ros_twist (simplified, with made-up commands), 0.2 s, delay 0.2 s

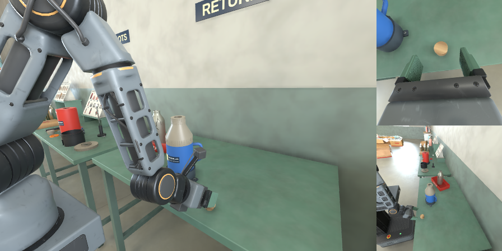R 383 -255 86, 80 -9 -59, -12 -99 -1, 82. Camera 21 -468 399, 80 54 -26, 55 -84 -4

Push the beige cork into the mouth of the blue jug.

twist: {linear: {x: 0.098, y: -0.019, z: -0.090}, angular: {x: 0.00, y: -0.01, z: 0.01}}
gripper: {position: 0.058}
